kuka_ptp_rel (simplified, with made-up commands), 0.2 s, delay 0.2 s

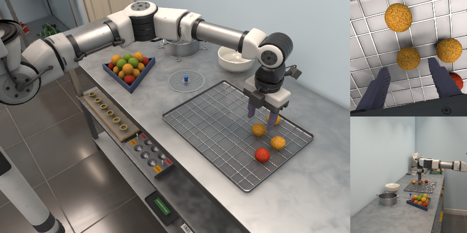R joints 5 92 91 77 88 89 107, 685 -415 908, 1 0 -100, -15 -99 0, 57. Torso joints 644. Base. Camera 116 -661 1495, 50 52 -69, 68 -73 -6

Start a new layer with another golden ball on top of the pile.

PTP_REL {A1 0.15, A2 -1.19, A3 1.02, A4 -0.30, A5 0.92, A6 -1.26, A7 0.11}
